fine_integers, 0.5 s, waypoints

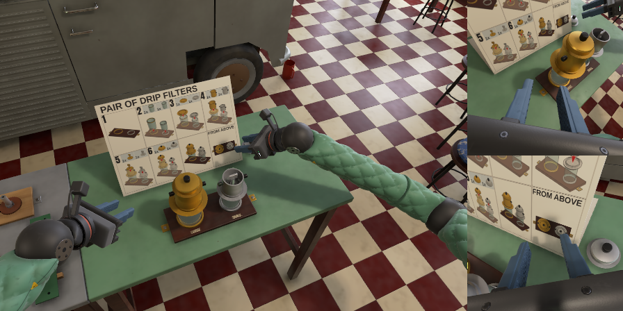R 845 92 135, 55 56 -62, 72 -70 0, 40. L 611 449 249, 60 -51 -62, -65 -76 -1, 33. Base. Camera 178 324 945, 60 -19 -78, -23 -97 5
84464,9152,13544,-23596,-9988,-11404,4040,61118,44927,24878,24264,-8946,11834,3302,0,0,0

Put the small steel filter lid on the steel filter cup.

92011,1652,7171,-24338,-8804,-11819,4040,61100,44919,24897,24265,-8946,11836,3302,1,5,-1
